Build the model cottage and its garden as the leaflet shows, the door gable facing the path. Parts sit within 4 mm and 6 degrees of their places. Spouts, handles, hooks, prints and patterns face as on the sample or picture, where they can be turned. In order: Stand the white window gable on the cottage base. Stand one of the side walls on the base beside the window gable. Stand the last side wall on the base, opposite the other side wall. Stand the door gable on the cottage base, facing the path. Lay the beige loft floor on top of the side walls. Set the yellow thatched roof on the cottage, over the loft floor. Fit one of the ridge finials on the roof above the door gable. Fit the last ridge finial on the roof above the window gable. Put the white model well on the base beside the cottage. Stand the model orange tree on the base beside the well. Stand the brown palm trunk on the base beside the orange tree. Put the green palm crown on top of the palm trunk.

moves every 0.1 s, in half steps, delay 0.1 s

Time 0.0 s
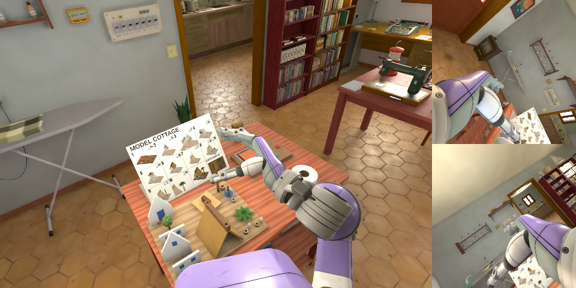C538 R498583346404512523518467593096t515488623i521606624m504606625r487607622e572646345 L418618260522505597593469481096t515512623i521394624m504394625r487393622e425664159

hold
R500496500 L500496500
R501486499e499486501 L501484499e500490506
R501470499e497474500 L501468499e503478509
R504456499e497460500 L501456499501500501500e506466509
R503448500e503450500 L500448500e501458510
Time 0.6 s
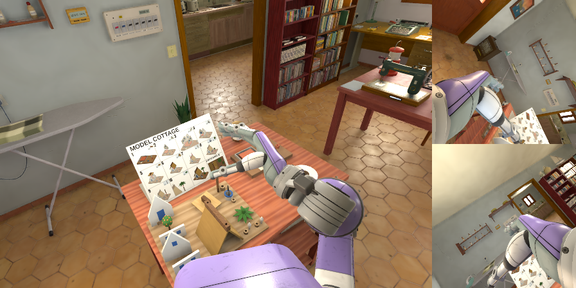C538 R498579346403512523518467593096t515488623i521606624m504606625r487607622e572643345 L419613260522505597593469480096t515512623i521394624m504394625r487393622e425662160

R501442499501500501500e507440499 L500442500e497452514
R500446500e506446497 L500446500e497454511
R500456500e503458497 L501458501e503462506
R500458500e501456499 L501458501e504462504
R500452500e504450499 L500450500e503456506
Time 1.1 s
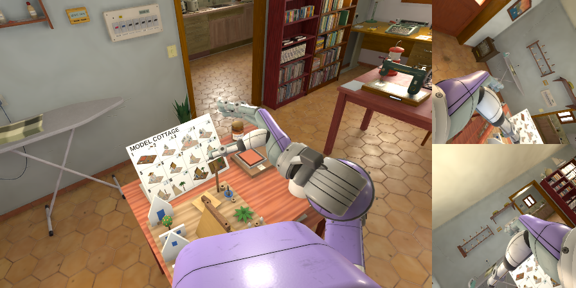C538 R498566346403512523518466592096t515488623i521606624m504606625r487607622e573630344 L419600260522505597593469480096t515512623i521394624m504394625r487393622e425651163

R500454500e501454499 L499454499e504458504
R500454500e501454499 L500456500e506458503
R500456500e501456499 L500456500e506460503
R500456500e503456497 L500456500e506460503
R499462501e499460499 L500462500e508464503
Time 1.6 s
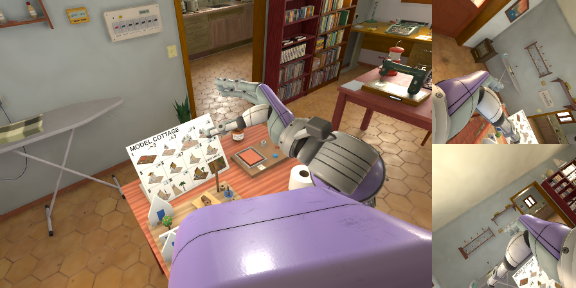C538 R498554346403512523518466592096t515488623i521606624m504606625r487607622e574618344 L419588260522505597593469480096t515512623i521394624m504394625r487393622e426640164

R496474501499500499500e493474501 L499474501e514472500
R496488501e490488501 L496490501499500499500e511486500
Re493498501 Le507498501
R499502501
hold
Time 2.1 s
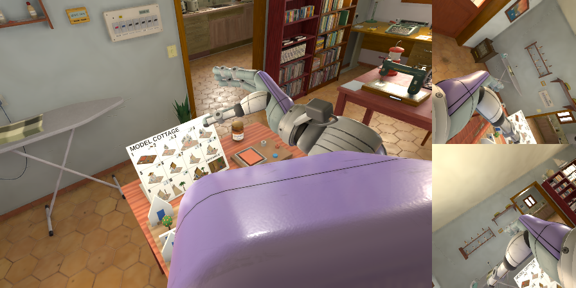C538 R497549346403512523518467593096t515488623i521606624m504606625r487607622e573612344 L418584260522505597593469480096t515512623i521394624m504394625r487393622e428635164

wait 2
B499499501
B498496503
B496492507
B493487510
B490483514
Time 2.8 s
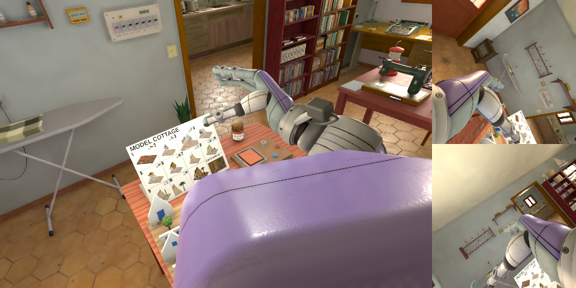C538 R498549347403512522517467593096t515488623i521606624m504606625r487607622e573612345 L419584260521505598593469481096t515512623i521394624m504394625r487393622e430635164

B489479517
B487475520
B485472523
B483469526
B482466528
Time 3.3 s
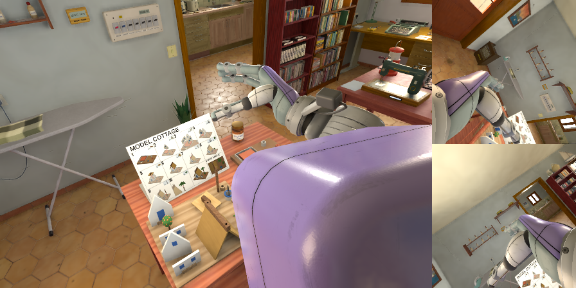C538 R500549351402512516511467594096t515488623i521606624m504606625r487607622e576612354 L428584260515505599594469487096t515512623i521394624m504394625r487393622e445635165

L501500501 B481464529
B480462531
B480460533
B479458534
B479459533
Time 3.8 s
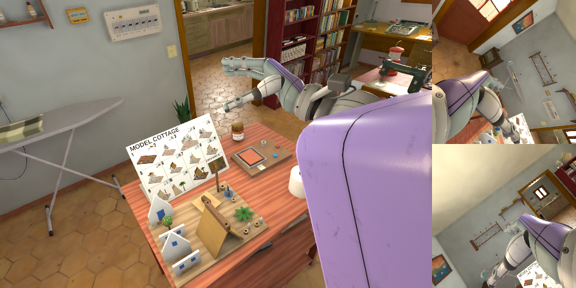C538 R504549358401512506501467594096t515488623i521606624m504606625r487607622e579612369 L442584260505505600595469497096t515512623i521394624m504394625r487393622e469635167

B478459533
R499500499 B478459534
B479459533
B480461531
B481463530
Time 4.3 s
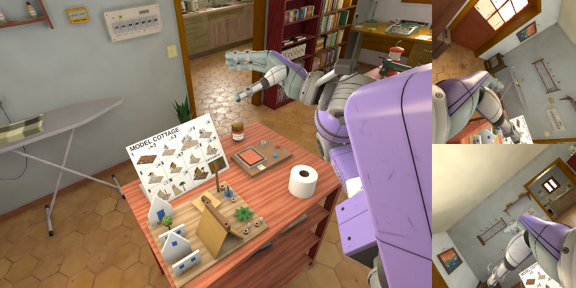C538 R508549366401512495491467594096t515488623i521606624m504606625r487607622e580612387 L456584262494505600595469508096t515512623i521394624m504394625r487393622e495635173

B482466529
B484469526
B485471523
B487475520
B488478518
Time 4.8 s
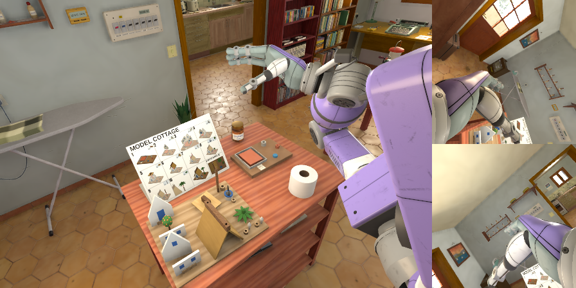C538 R510549375402512484481467592096t515488623i521606624m504606625r487607622e580612402 L470584265483505598593469518096t515512623i521394624m504394625r487393622e517635180

B490482515
B492486512
B495490508
B497494505
hold
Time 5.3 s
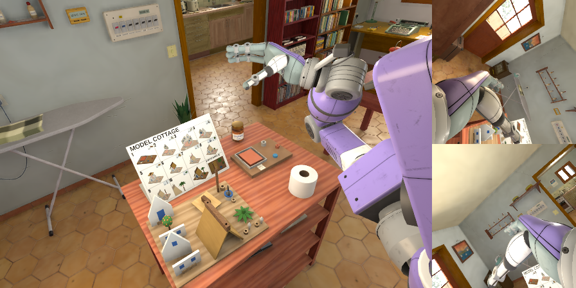C538 R511549379403512479476467591096t515488623i521606624m504606625r487607622e579612409 L476584267478505597592469522096t515512623i521394624m504394625r487393622e527635185

hold
hold
hold
hold
hold
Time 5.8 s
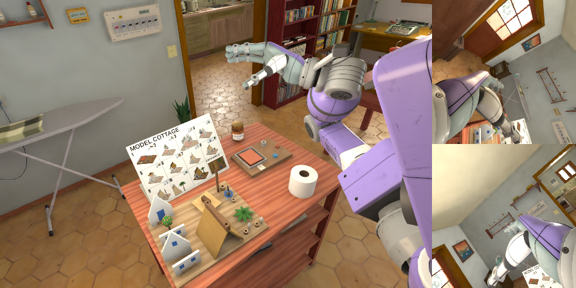C538 R511549379403512479476467591096t515488623i521606624m504606625r487607622e579612409 L477584267478505597592469523096t515512623i521394624m504394625r487393622e528635185

R497502500
R493506501497500497500
R484512504494498494500
R476520507492498491500e486506497
R466528508489498489500e477514497
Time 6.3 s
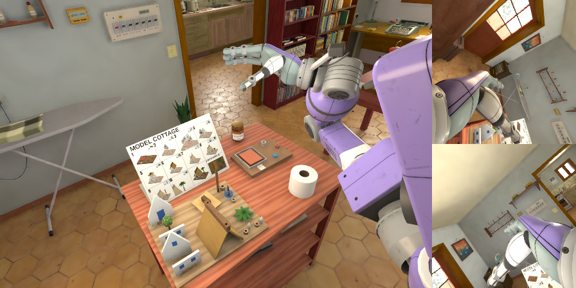C538 R509550380403514478475469592096t515488623i521606624m504606625r487607622e579612410 L477584267478505597592469523096t515512623i521394624m504394625r487393622e528635185

R458536508489496486500e475514494
R449544505486496483500e476514496
R442554501485496479500e469514494
R438558497485496476500e465512493
R434566490485494473500e459514490
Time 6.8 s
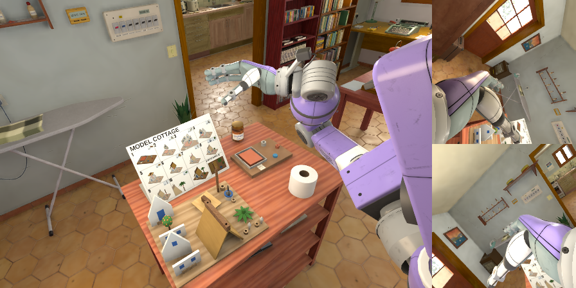C538 R497562381407525472468485594096t515488623i521606624m504606625r487607622e573615408 L477584267478505597592469523096t515512623i521394624m504394625r487393622e528635185

R427574482486492472500e456512487
R425578472488492470500e451510484
R427582465489492469500e452506483
R428584456492492466500e448502481
R434586450497494466500e445498478
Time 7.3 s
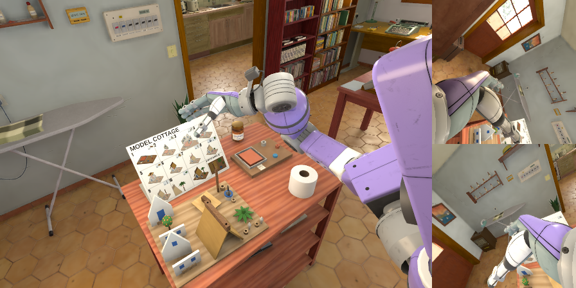C538 R478583374419544462461506592096t515488623i521606624m504606625r487607622e561618405 L477584267478505597592469523096t515512623i521394624m504394625r487393622e528635185

R437586444500494466500e442494475
R444584443505494468500e448490476
R451582442507494468500e449486474
R459580444512496469500e452482474
R464576449514496469500e454480473
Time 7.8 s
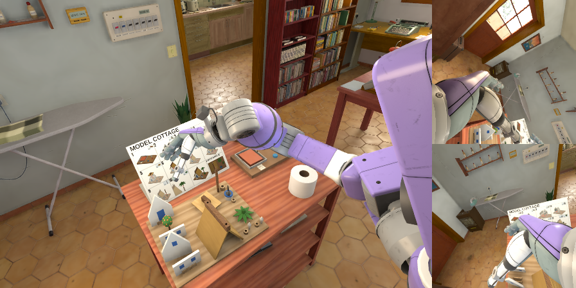C538 R464605360437567460459515590096t515488623i521606624m504606625r487607622e547617399 L477584267478505597592469523096t515512623i521394624m504394625r487393622e528635185

R471570456517498472500e456480473
R476564464520500475500e461476474
R482558473520500480500e466476477
R486548480520502483500e470476479
R489542486520502483500e472478477
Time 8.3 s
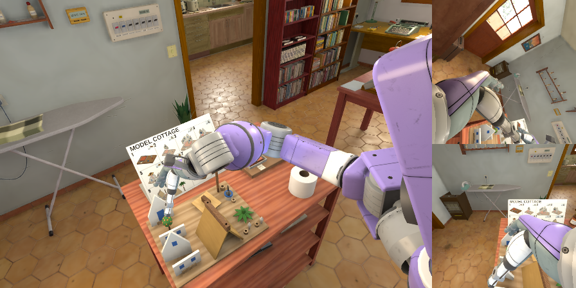C538 R458621351453583471461511592096t515488623i521606624m504606625r487607622e537611393 L477584267478505597592469523096t515512623i521394624m504394625r487393622e528635185

R490532490518502487500e476478479
R493528496517502489500e482480484
R496522499514502492500e486484489
R497514500510502493500e489488489
R499508499506502497500e494492494
